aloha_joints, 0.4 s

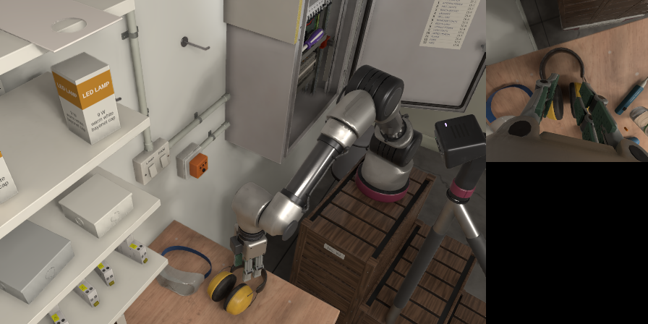R joints -86 36 89 0 54 21, 380 531 112, 1 1 -100, -90 43 0, 40. Camera 2 1089 1106, 44 -59 -68, -78 -62 4
[-1.492, 0.634, 1.549, -0.007, 0.946, 0.371, 0.36]

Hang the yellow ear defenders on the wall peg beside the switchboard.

[-1.475, 0.617, 1.569, -0.007, 0.943, 0.354, 0.36]
